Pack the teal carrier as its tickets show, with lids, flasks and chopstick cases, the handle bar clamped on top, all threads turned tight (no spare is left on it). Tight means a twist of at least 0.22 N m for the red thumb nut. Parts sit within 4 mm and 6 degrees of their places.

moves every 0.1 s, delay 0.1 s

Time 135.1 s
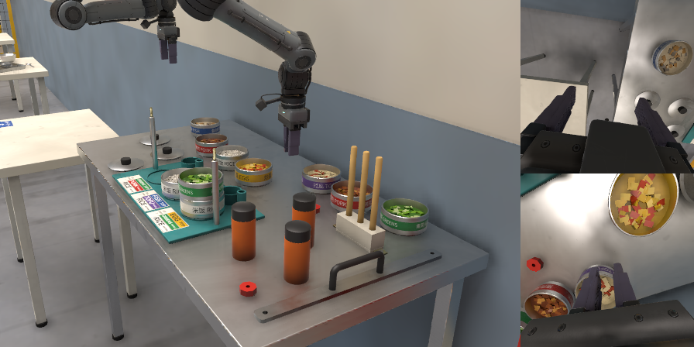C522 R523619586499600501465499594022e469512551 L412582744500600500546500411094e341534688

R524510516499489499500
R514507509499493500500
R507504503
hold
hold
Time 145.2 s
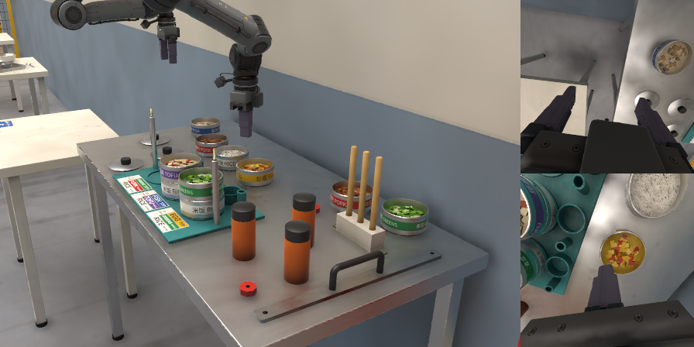C522 R489607587500600500541500591000e448505533 L412582744500600500546500411094e342534687

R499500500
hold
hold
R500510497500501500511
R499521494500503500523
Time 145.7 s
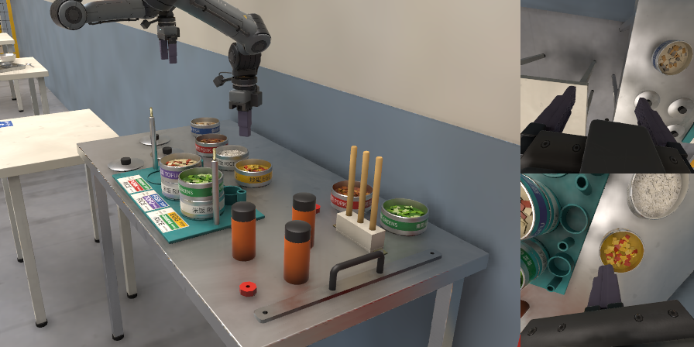C522 R489607587500600500541500591000e448505533 L412582744500600500546500411094e342534688

R498530492500505500500
R499533491500505500524
R499528492500504500500
R499519495500503499500
R500509497
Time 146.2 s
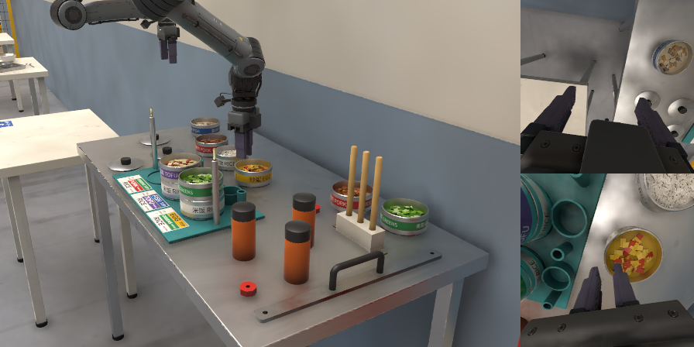C522 R488622583499600500548500588024e445511536 L412582744500600500546500411094e342534688

hold
hold
hold
R500506500
R501512501501501501500
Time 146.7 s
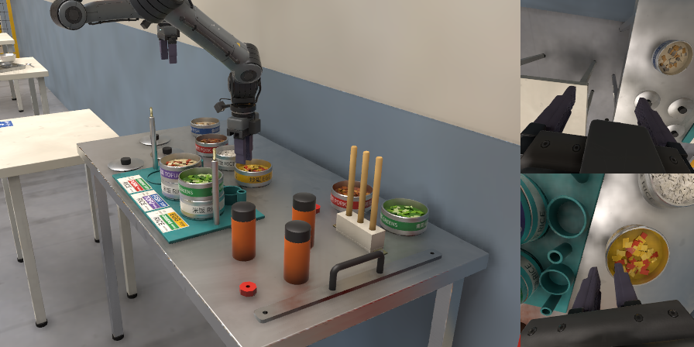C522 R488624582500600500549500587024e444512537 L412582744500600500546500411094e342534688

R500517501
R500519500500500500476
R500516500
R500511500
hold
